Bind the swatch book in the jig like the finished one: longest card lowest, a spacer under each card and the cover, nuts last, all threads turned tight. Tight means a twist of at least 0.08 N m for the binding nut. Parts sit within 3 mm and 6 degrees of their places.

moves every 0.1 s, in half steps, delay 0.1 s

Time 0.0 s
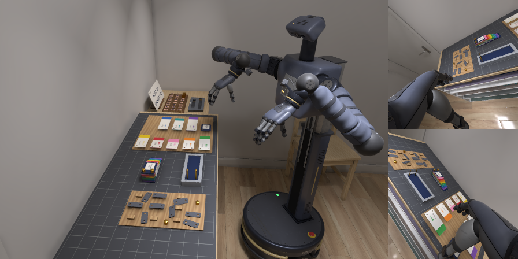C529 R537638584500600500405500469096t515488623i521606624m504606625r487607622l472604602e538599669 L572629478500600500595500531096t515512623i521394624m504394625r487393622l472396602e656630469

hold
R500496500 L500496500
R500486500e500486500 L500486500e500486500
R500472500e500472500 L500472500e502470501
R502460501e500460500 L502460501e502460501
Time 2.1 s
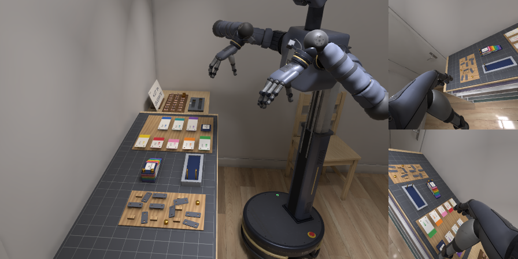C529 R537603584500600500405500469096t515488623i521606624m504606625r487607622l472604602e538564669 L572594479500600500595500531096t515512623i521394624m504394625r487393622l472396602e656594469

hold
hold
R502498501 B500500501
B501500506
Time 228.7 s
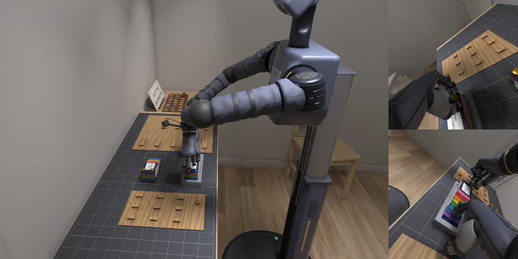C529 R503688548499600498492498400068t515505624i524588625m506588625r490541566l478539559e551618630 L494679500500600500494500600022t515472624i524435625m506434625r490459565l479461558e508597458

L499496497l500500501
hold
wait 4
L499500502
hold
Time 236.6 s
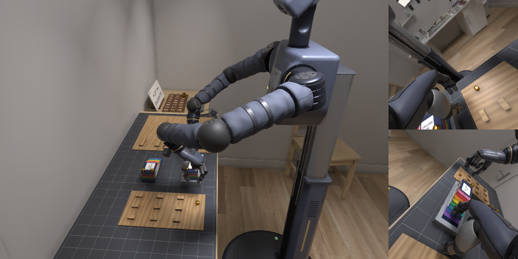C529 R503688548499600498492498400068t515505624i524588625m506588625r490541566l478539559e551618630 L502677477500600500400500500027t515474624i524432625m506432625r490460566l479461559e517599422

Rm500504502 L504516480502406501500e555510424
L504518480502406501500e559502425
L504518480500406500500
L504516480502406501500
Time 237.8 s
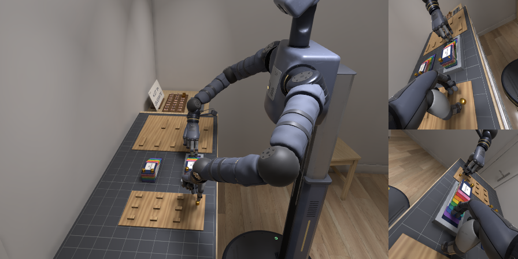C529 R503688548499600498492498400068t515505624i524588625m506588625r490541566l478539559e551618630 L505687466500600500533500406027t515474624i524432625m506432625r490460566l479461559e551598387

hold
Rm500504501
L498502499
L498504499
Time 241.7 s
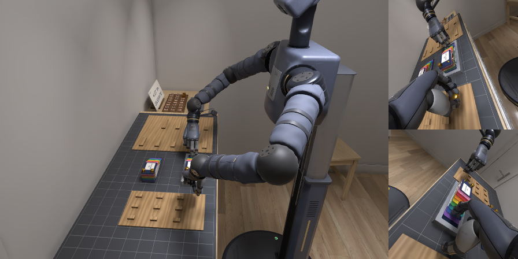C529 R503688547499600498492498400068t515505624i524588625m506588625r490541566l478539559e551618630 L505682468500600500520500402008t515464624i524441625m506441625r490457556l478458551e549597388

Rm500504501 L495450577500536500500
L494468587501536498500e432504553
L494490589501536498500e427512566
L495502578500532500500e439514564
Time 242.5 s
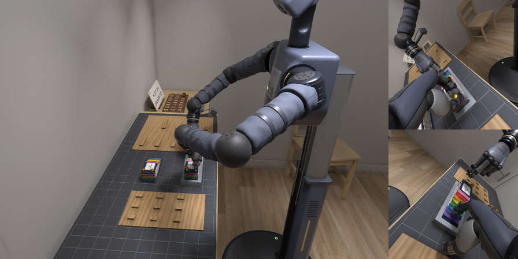C529 R503688548499600498493498400068t515505624i524588625m506589625r490541566l478539559e551618630 L504673497500600500472500404008t515464624i524441625m506441625r490457556l478458551e527599408

hold
L498500499
hold
hold
L498506499
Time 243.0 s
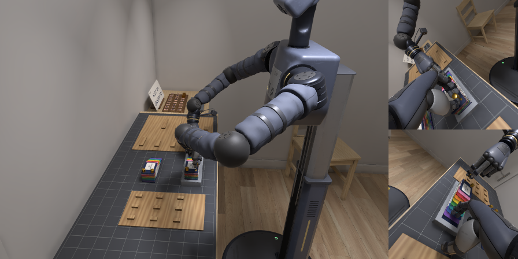C529 R503688548499600498492498400068t515505624i524588625m506589625r490541566l478539559e551618630 L504673498500600500473500404008t515464624i524441625m506441625r490457556l478458551e526600408

Rm500503502 L496510499
L496514499
L498514499
L500512500
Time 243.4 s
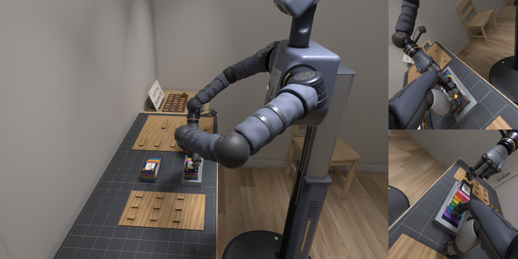C529 R503688548499600498492498400068t515505624i524588625m506588625r490541566l478539559e551618630 L504675498500600500473500404008t515464624i524441625m506441625r490457556l478458551e526601409

L498510499
L497508501
Rm501504501 L497506501
L500506500
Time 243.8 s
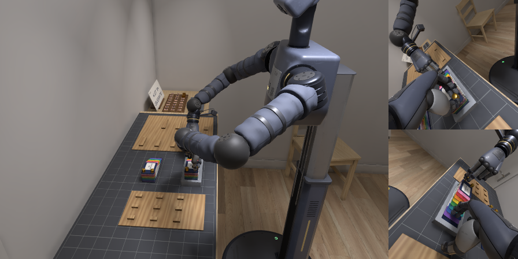C529 R503688548499600498492498400068t515505624i524588625m506588626r490541566l478539559e551618630 L504677498500600500473500404008t515464624i524441625m506441625r490457556l478458551e526602409

L500506500
hold
L498502499i499505498m500504499
Rm500503501
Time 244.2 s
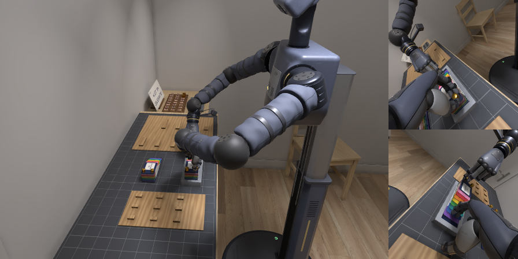C529 R503688548499600498492498400068t515505624i524588625m507588625r490541566l478539559e551618630 L504678498500600500473500404008t515464624i524441625m506441625r490457556l478458551e526602409

hold
L498500499500504500500
L498500499500528500500
Rm499503501 L498502499500554500500
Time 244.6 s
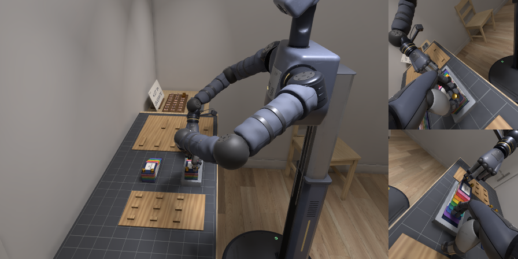C529 R503688548499600498492498400068t515505624i524588625m507588625r490541566l478539559e551618630 L504678498500600500469500405008t515464624i524441624m507441625r490457556l478458551e526602410

L498502499500576500500
L498500499498592499500
L498500499498598499500
L498500499500598500500
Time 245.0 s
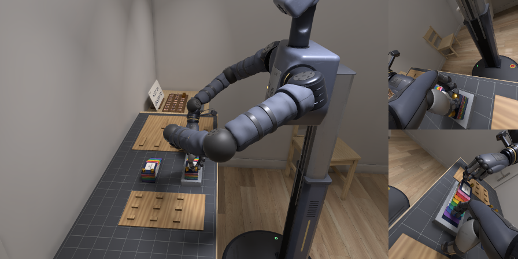C529 R503688548499600498492498400068t515505624i524588625m506589625r490541566l478539559e551618630 L504678498500600500420500440008t515464624i524441624m507441625r490457556l478458551e520604421

L498498499500598500500
L498500499498600499500
L498500499498600499500
L498498499498598499500t502491497i499505499
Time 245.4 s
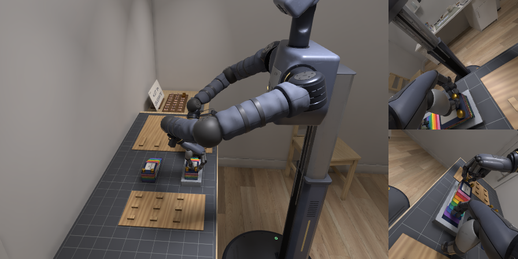C529 R503688548499600498493498400068t515505624i524588625m506589625r490541566l478539559e551618630 L503678499500600500401500511008t515464624i524441624m507441625r490457556l478458551e512603438

Rm500502501 L498498499498598499500
Rm500501502 L498500499500598500500
L498500499500598500500
L498498499500598500500
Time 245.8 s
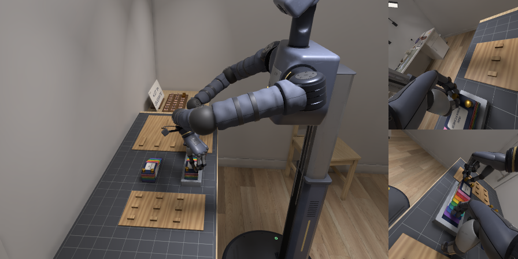C529 R503688548499600498493498400068t515505624i524588625m506589625r490541566l478539559e551618630 L504678499500600500435500576008t515464624i524441625m507441625r490457556l478458551e509600451

L497500501500598500500
L496500501500596500500e491462520
Rm501501501 L497500501500596500500
L497500501500598500500
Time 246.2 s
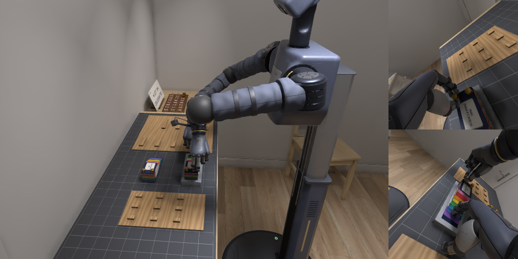C529 R503688547499600498492498400068t515505624i524588625m506588626r490541566l478539559e551618630 L504678499500600500504500600008t515464624i524441625m506441625r490457556l478458551e507593457

L497500501500598500500e497476484
L497500501500598500500e502502456
L497500501502598501500e507514435
L497500501502598501500e506494437
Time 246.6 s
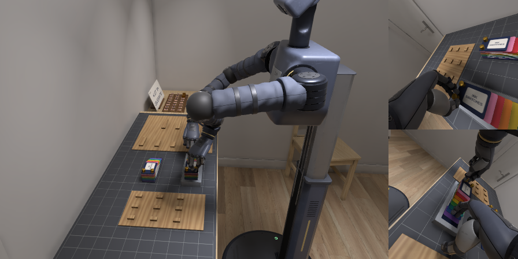C529 R503688548499600498492498400068t515505624i524588625m507588625r490541566l478539559e551618630 L504678499500600499572500570008t515464624i524441625m506441625r490457556l478458551e507589453

L497500503502598501500
Rm500502501 L499498504500596500500
L499498504500584500500e510464446
L497498503502566501500e518494434
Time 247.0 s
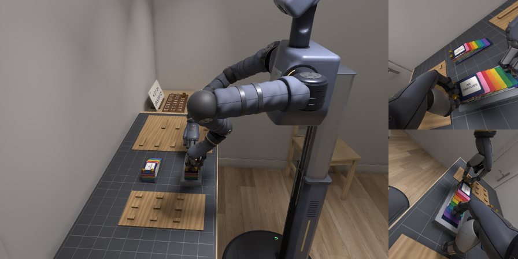C529 R503688547499600498492498400068t515505624i524588625m507588625r490541566l478539559e551618630 L504678499500600499600500504008t515465624i524442625m506442625r490457556l478458551e508583441

Rm500502501 L497498503502538501500
hold
hold
hold
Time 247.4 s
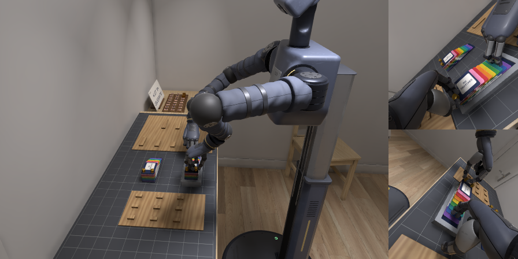C529 R503688547499600499492498400067t515505624i524588625m506587625r490541566l478539559e551618630 L504678499500600499598500480008t516465624i524442625m506442625r490457556l478458551e510582432

Rm500503501 Lt501495499i499502499m500502499
Lt501500500i500499500m500501500
Lt500501500i500498500m500498500
L499500504t500502500i500497500m500497500
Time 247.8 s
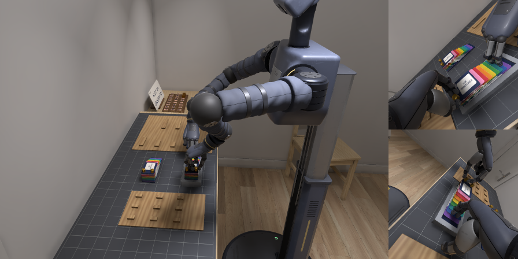C529 R503688547499600499492498400068t515505624i524588625m506588625r490541566l478539559e551618630 L504678499499600499598500480011t516467624i524441625m506441625r490457556l478458551e510582432

L499500502t500503499i500496500m500496499
Li500498500m500497500
Lt500502500i500499500m500497500r500501501l500501501
Li500499500r500501502l501502504
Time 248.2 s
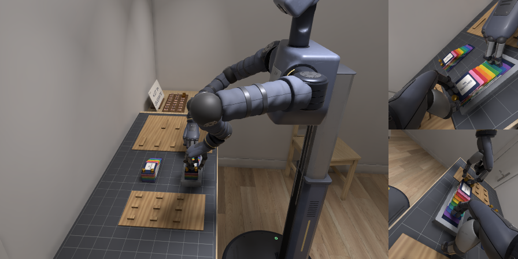C529 R503688548499600498492498400068t515505624i524588625m506589625r490541566l478539559e551618630 L504678499500600500598500481017t515469624i524438625m506437625r490457556l478458551e510582432

L498502499501484498500r500503503
L497502501501460498500m500498500r500502503l501501503
L497502501500434500500r500500502
L497502501500414500500r500500502l500500501
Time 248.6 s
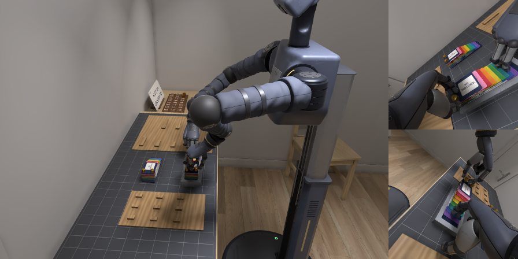C529 R503688547499600498492498400068t515505624i524588625m506588625r490541566l478539559e551618630 L504678499500600500600500502019t515470624i524437625m506435625r490460559l479460555e510584434

L497500501500404500500i500499500r500500502l500500502
L497496501500402500500t500501500r500501503
L498494499498402499500i500499500r500501503l500500502e498534550
Rm500502502 L498492499498402499500i500499500r500500502l500500502e497520546
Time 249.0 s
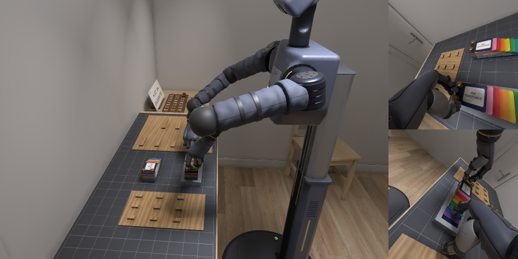C529 R503688548499600498492498400068t515505624i524588625m506588625r490541566l478539559e551618630 L504677499500600501574500568020t515471624i524436625m506435625r490460562l478460557e509597443

L497494501500402500500i500500501r500500502e497506541
L497498501500402500500i500500501r500500502e494490536
L496500499500404500500e494484530
L496500499501402498500r500500501l501501501e498496512
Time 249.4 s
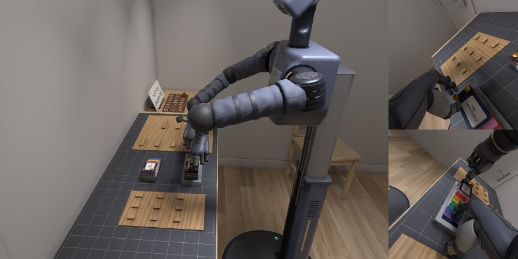C529 R503688548499600498492498400068t515505624i524588625m506588626r490541566l478539559e551618630 L504676500499600500508500600021t515471624i524435626m506435625r490460565l478460559e509598453

L496500499501402498500
L499502497500402500500
L499502496500402500500
L499502496500402500500
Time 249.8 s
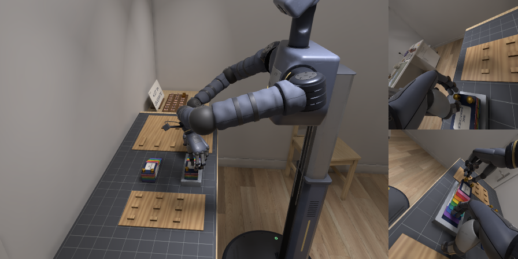C529 R503688548499600498492498400068t515505624i524588625m506588626r490541566l478539559e551618630 L503676499500600500437500578021t515471624i524436626m506435625r490460566l479461559e509600453

L499500497502404501500
L499500497502404501500
L499500497500402500500
Rm499502500 L499500497500402500500
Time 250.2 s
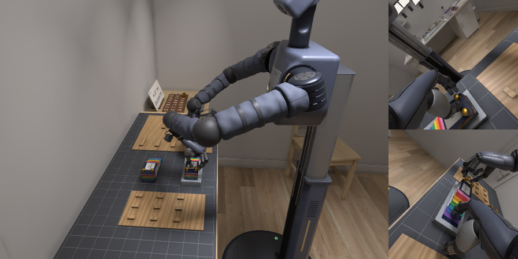C529 R503688548499600498492498400068t515505624i524588625m506588626r490541566l478539559e551618630 L503676499500600500401500514021t515471624i524436626m506435625r490460566l479461559e512605442

L501504498502402501500
L501506498502402501500
L500508500502402501500
L500508500502402501500
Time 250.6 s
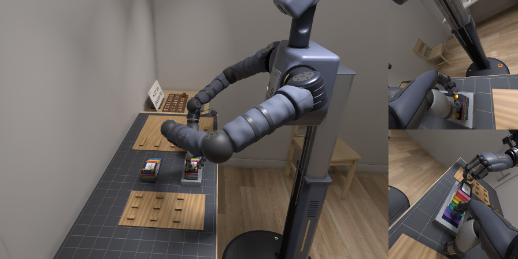C529 R503688548499600498493498400068t515505624i524588625m506589625r490541566l478539559e551618630 L504677499500600499418500443021t515471624i524436626m506435625r490460566l479461559e519608426

Rm500501502 L502506501500410500500
Ri500500501 L502504501500426500500
L502502501502450501500
L500500500502476501500
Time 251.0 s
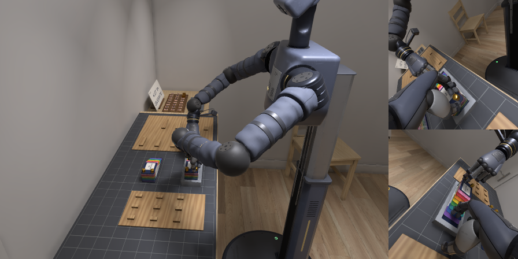C529 R503688547499600498493498400068t515505624i524588625m506588625r490541566l478539559e551618630 L504678499500600499467500406021t515471624i524436626m506435625r490460566l479461559e528609411

Rm501502501
hold
Ri500500499
Ri500499499 Lt500496501i500506500m500504501
hold
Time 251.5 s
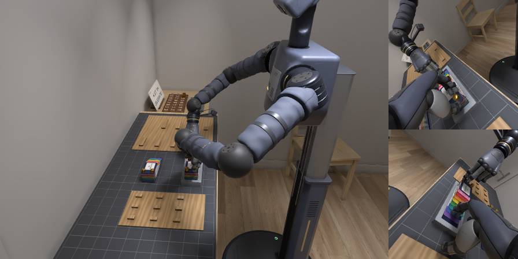C529 R503688547499600498492498400068t515505624i524588626m506588625r490541566l478539559e551618630 L504678499500600500473500404021t515471624i524436626m506435625r490460566l479461559e529609409

Lt500495500i500506500m500505500
Lt500494500i500504500m500506500
Lt500495498i500503499m500503499
Lt500493497i499504498r500500498l500500498
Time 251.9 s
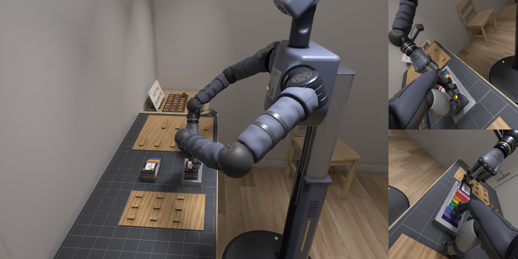C529 R503688547499600498492498400068t515505624i524587625m507588625r490541566l478539559e551618630 L504678499500600500473500404011t515467625i524441626m506440626r490460566l479461559e529609409

L498502499500514500500t500493497m500502498r500500497
L498502499500540500500t501492498l501500497
L497500501500566500500i499504499r500500497
L496500501498586499500m499503499r500500497l501500498
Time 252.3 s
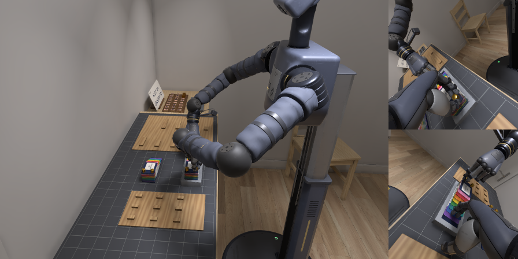C529 R503688547499600498492498400068t515505624i524587625m507588625r490541566l478539559e551618630 L504678498500600500459500409009t515465624i524442625m507441625r490460563l479461557e528609411

L496500501498596499500r500500497l500500498
Rm500502501 L497500501500598500500t500492497i499506498m500504498r500500497l500500498
Rm499502502 L497500501500600500500t500491497i499507498r500500497l500500498
L497500501498600499500t499490497m500504498r500499498l500499498
